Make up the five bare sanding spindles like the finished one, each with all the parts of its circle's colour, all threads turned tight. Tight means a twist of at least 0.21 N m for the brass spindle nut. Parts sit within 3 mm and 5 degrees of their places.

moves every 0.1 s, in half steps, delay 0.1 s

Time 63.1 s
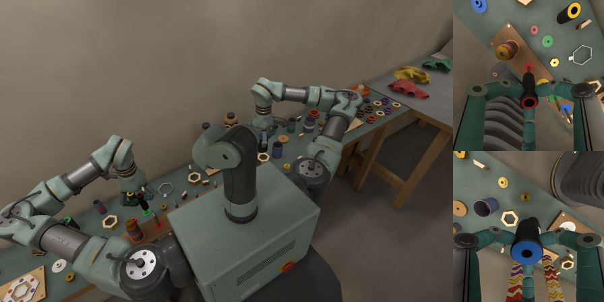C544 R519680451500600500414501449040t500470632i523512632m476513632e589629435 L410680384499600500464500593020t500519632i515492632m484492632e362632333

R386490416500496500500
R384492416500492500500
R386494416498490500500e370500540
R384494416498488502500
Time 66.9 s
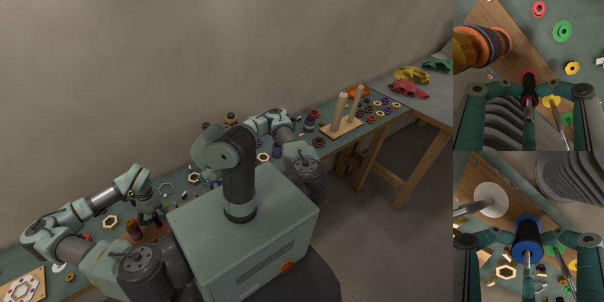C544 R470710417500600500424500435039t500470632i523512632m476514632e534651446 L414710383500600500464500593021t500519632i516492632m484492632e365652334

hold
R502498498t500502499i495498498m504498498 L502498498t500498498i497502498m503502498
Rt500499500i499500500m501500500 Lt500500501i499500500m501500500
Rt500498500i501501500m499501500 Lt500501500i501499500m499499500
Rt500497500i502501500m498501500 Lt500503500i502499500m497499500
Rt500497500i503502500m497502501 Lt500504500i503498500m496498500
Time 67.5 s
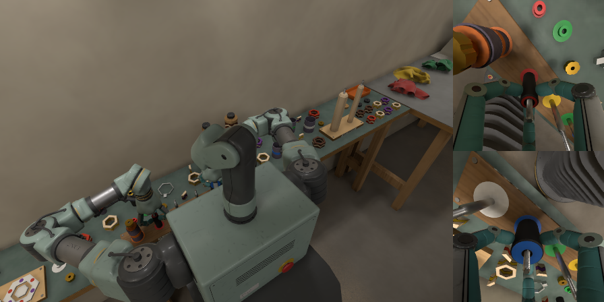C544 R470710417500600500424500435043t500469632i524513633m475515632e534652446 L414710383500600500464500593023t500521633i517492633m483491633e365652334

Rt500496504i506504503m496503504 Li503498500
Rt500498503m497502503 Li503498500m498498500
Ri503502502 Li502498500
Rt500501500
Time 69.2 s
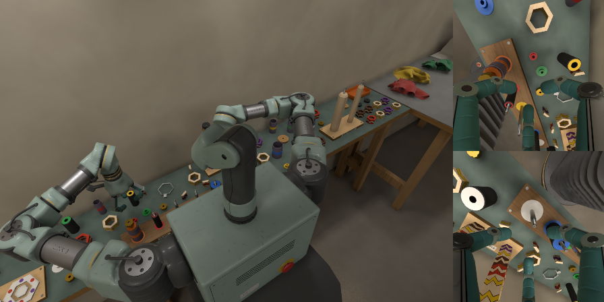C544 R488692435500600500424500435060t500463639i534519640m467519640e555637447 L389692392501600500426501568040t500528633i524486633m476486633e361640328

R592530587t500499501 L369526538500430502500
R585536579 L371526538500432502500
R571536565 L375524537502434502500
R556532550 L383522537502438502500
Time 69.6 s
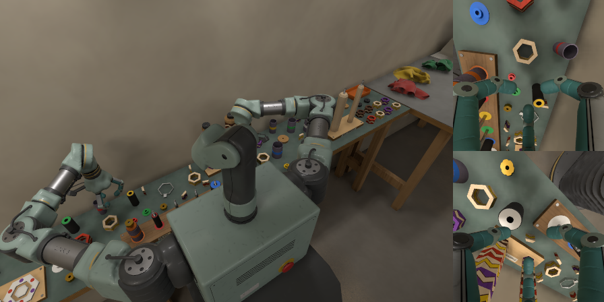C544 R503697449500600500424500435061t500462640i534519640m467519640e572638443 L367697399501600499406501533040t500528633i524486633m476486633e361642328

R536522532 L399518531502446504500
R518512516 L420516523500458502500
R507502505 L447510514500472502500
L473504507
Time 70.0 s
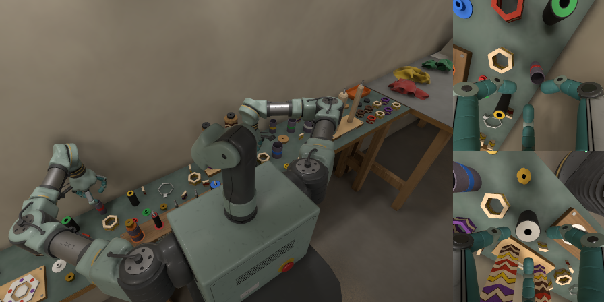C544 R509701455500600500424500435061t500462641i534519640m467519640e578639440 L350701404501600500400501503040t500528633i524486633m476486633e363644334

L490498501502494502500
hold
hold
hold
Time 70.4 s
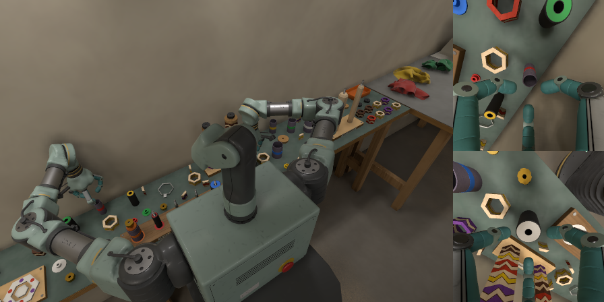C544 R509701455500600500424500435061t500462640i534519640m467519640e578639440 L347701405500600501400500499040t500528633i524486633m476486633e364644335

hold
L502498498
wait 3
R500512496 L502512498
R500530496 L502530498
R500552498 L502554498
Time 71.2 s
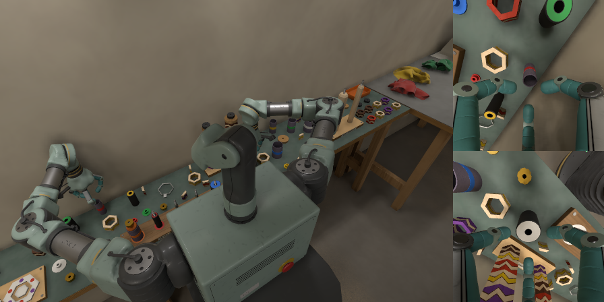C544 R509702455500600501424500435061t500462640i534519640m467519640e578639440 L347701405500600501400500499040t500528633i524486633m476486633e364644335

R502564498 L500566500
R502562498 L502566500
R502552498 L502554498
R502530498500500500500 L502532498
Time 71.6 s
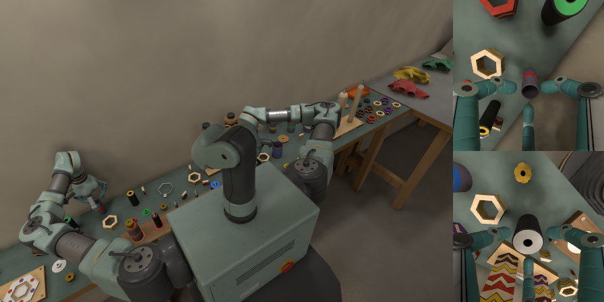C544 R509712455500600500424500435061t500462641i534519640m467519640e578644440 L347712405500600500400500499040t500528633i524486633m476486633e365650336

hold
hold
R500498498t500502498i496498495m504498495 Lt500494500i496502500m504502500
Rt500505494i495497494m504497494 Lt500493500i495502500
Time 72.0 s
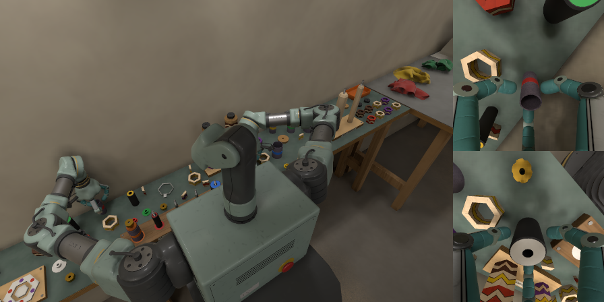C544 R509716455500600500424500435061t500462640i534519640m467519640e578646439 L347716405500600501400500499040t500528633i524486633m476486633e366652336

Ri496498494m504498494 Li495502500m504502500
Ri496498496m504498496 Lt500496500i495503500m504503500
Rt500501498i496498498m504498498 Li496503500m504503500
Rt500501498i496498499m501499499 Lt500497500i496503500m504503500
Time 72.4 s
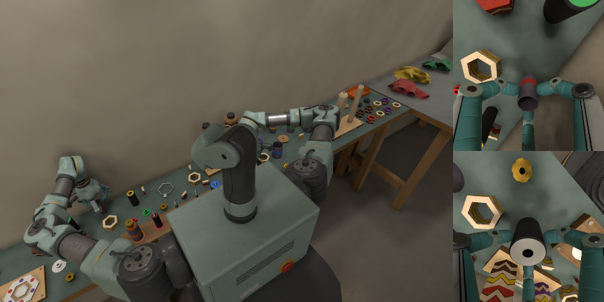C544 R509716455500600500424500435050t500466635i528516633m472516633e577646440 L347716405500600501400500499028t500521633i519489633m480489633e366652336

Rt500502499i501500500m499500500 Lt500500498i497502498m503501498
Rt500501503i498499499m503498499 Lt500497496i494503495m506503495
Rt500504502i494496497m508496497 Lt500495495i491505493m509504493
Rt500506500i490494495m511495495 Lm508504495
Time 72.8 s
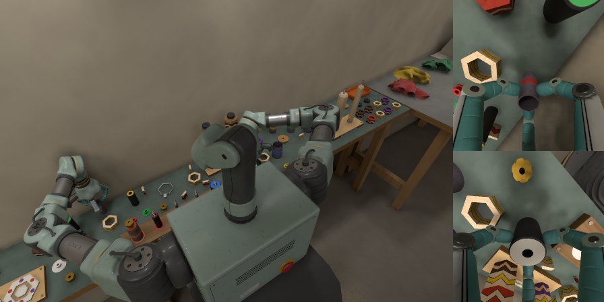C544 R509716455500600500424500435049t500467635i527516633m472516633e577646440 L347716405500600501400500499026t500521632i518490633m482490632e366652336

Rt500506498i491495496m509495496 Li492504495
Rm508496496 Lt500495498i492504496
Rt500506498
hold
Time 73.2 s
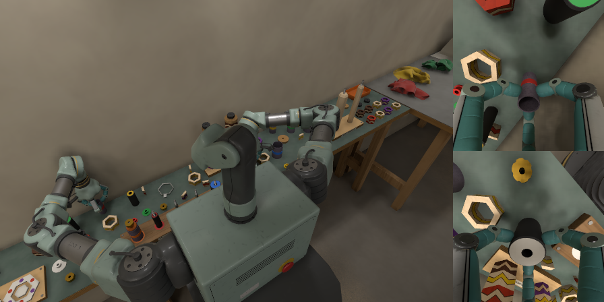C544 R509716455500600500424500435046t500468636i526514632m474515632e577646440 L347716405500600501400500499025t500521631i517490632m482490631e366652336

hold
R502482498 L502480496
R502462498 L502460496
R500434498e497462506 L504430496
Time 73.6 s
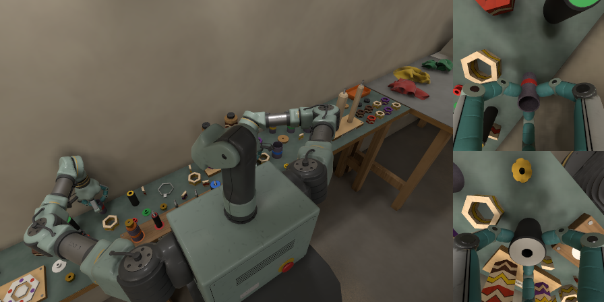C544 R509715455500600500424500435045t500468636i526514632m474515632e577646440 L347716405500600501400500499025t500521632i517490632m482490631e366652336

R500412496 L513412495e492462501
R497390490 L543406485
R490376483 L578414474
R476376466t500507497i492497497m507496497 L605428463
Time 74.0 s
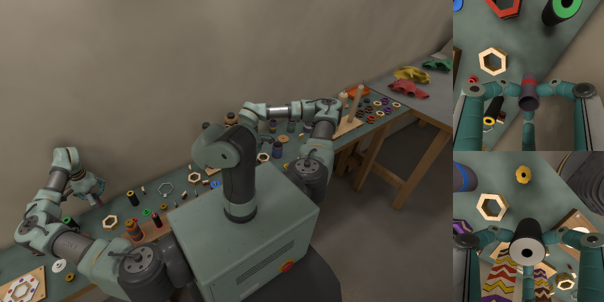C544 R509703455500600500424500435045t500468636i526514632m474515632e578639440 L350703405500600501400500499025t500521632i517490632m482490631e364646334

R460386448 L620440459
R444412424 L626452456
R432436411 L628458456
R432462405 L630462456498500498500
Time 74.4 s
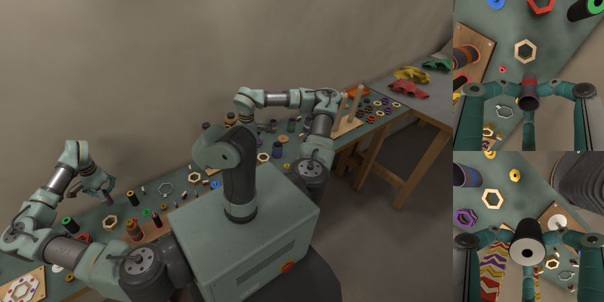C544 R503684448500600501424500435045t500468636i526515632m474515632e574631442 L368692398499600501400499499025t500521632i517490632m482490631e361643328

R436478410 L630462456
R448490425 L630462458
R462496442 L630462458
R478498464 L623464461
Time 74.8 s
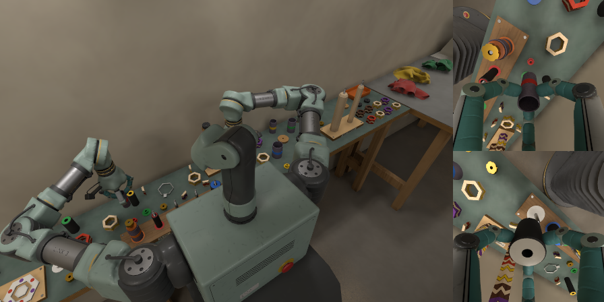C544 R492679433500600501424501435045t500468636i526515632m474515632e560629446 L390686391499600501400499498025t500521632i517490632m482490631e361642328

L611468464
Rt500507496i493495497 L591474470e517490542
L570480476
L542486483
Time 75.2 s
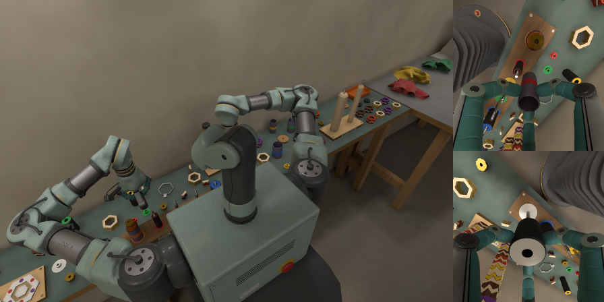C544 R489679428500600500424500435045t500468636i526515632m474515632e556630447 L409681385499600501400499499025t500521632i517490632m482490631e364641335

Li492505495m506504497
hold
hold
hold
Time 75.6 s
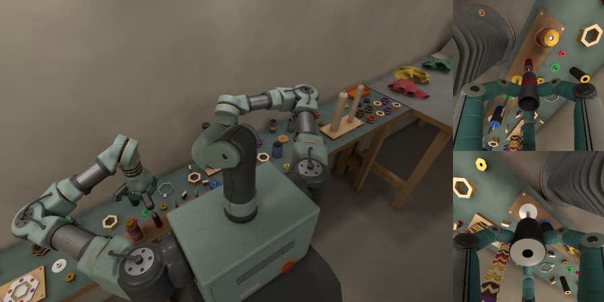C544 R489679428500600500424500435045t500469635i526515632m474515632e556630447 L414679383500600500400500499025t500521632i517491632m482491631e365640338

R502512498 L502512498
R502526500i493496497m508497497 L502528496
R502542498 L502548496
R502546498 L502560496
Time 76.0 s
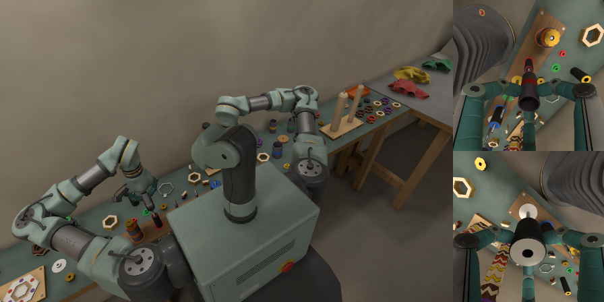C544 R489681428500600500424500435045t500469635i526515633m474515632e556631447 L414681383500600500400500499025t500521632i517491632m482491632e365641338

R500546498 L502560498
R500548498 L502556498
R500554496 L500556498
R500562496 L500562498
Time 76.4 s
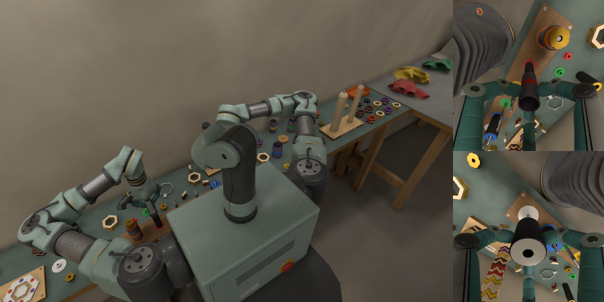C544 R489690429500600500424500435045t500469635i526515633m474516633e557636447 L414691383500600500400500499025t500521632i517491632m482491632e365648336

R502576496 L500572498
R502582498m507495498 L500578498
R502576498 L500572498
R502560498 L500556498
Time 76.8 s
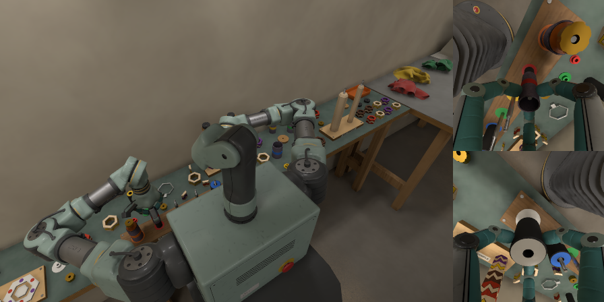C544 R489702428500600500424500435045t500469635i526515633m474516633e557644446 L414703383500600500400500499025t500521632i517491632m482491632e366656334

R500534498 L500532498
hold
R502502498i492496498m508496497
L502498498
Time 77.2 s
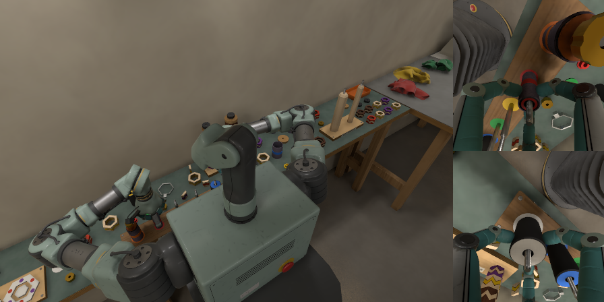C544 R489710428500600500424500435046t500469635i526515633m474515633e557649445 L414711383500600500400500499025t500521632i517491632m482491632e367660332

hold
hold
R500498498t500504498i496498498m504498498 Lt500498499i496503498m504502498
Rt500500499i499500500m501500500 Lt500499500i499500500m501500500
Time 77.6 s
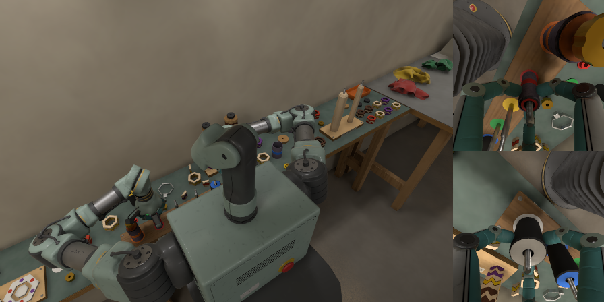C544 R489710428500600500424500435046t500469635i526516633m474516633e557649445 L414711383500600500400500499025t500521632i517491632m482491632e367660332

Rt500498502i501501500m499501500 Lt500501500i501499500m499499500
Rt500498503i502501501m498501501 Lt500503500i502499500m498499500
Rt500496505i503502502m497502502 Lt500504500i503498500m497498500
Rt500497504i504502503m497502503 Li503498500m497498500
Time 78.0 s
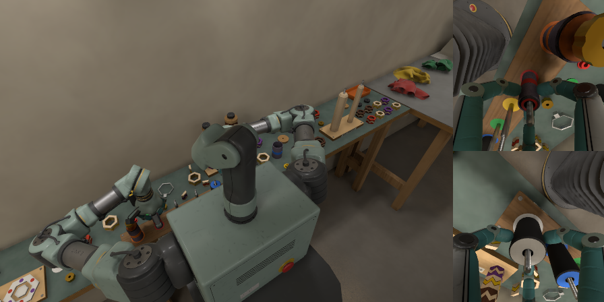C544 R489710428500600500424500435050t500466637i528516634m472517634e557649445 L414711383500600500400500499028t500523632i519490632m480490632e367660332

Rt500499502i504502504m496502504 Lt500502500i503498500
Rt500500499
Rt500500498i501500502 Lt500501500i502499500m499499500
Rm500499500
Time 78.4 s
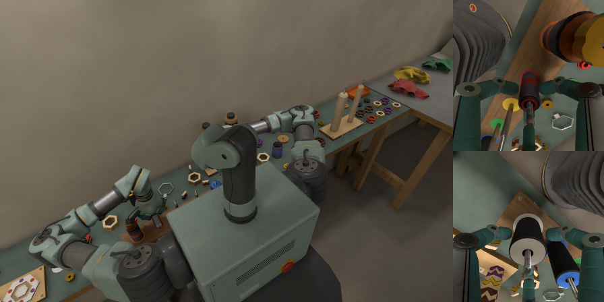C544 R489710428500600500424500435058t500464640i532519638m468519638e557649445 L414711383500600500400500499035t500526632i522488632m477488632e367660332

R502488498 L500488498
R502472498i499500500 L500472498
R502446498 L500446498
R500420498 L502420498
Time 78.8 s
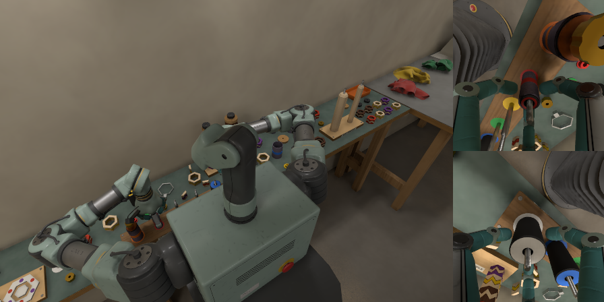C544 R489709428500600500424500435058t500464638i532518639m468518638e557648446 L414710383500600500400500499037t500526632i523487632m477487632e366659332

R515414512t500498501i501500501m499501502 L490404503500514500500t500499500i499500500m501500500
R544430540 L469402509500538500500t500497499i496502499m504501499
R573458567t500499501 L445422516500564500500t500496500i497501500m503501500
R593484585 L430452522500584500500t500499500i498501500m502501500
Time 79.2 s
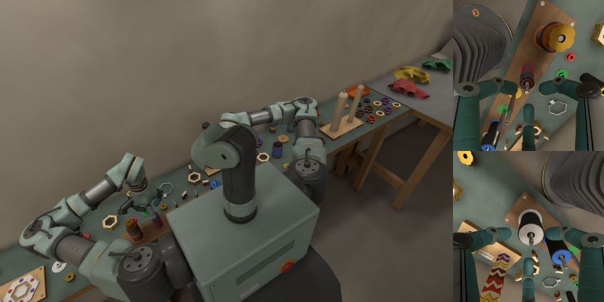C544 R491696431500600500424500435060t500462639i533519639m467519639e560641446 L412696384500600500400500506035t500525632i522487632m478488632e364650334

R602502592 L418490525500594500500t500497499i496503498m504503498
R605510595 L410522526500600500500t500501500i499501500m501500500
R604514593 L410550526500592500500t500498499i496502498m504502498
R604514593e574490462 L416570523500580500500t500500501i500500501m500500501
